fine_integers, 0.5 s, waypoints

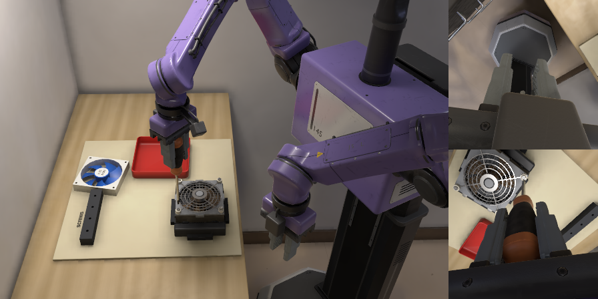R 475 -124 247, 0 -1 -100, 93 36 -1, 30. L 370 157 183, 0 0 -100, 24 -97 0, 27. Camera 783 638 948, -38 -67 -64, -88 48 2
47528,-12352,24699,17743,25923,-108,2990,37039,15743,18279,-31174,-3842,6,2652

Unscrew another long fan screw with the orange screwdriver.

47551,-12472,23259,10913,29496,-22,2023,37025,15753,18282,-31175,-3870,3,2652
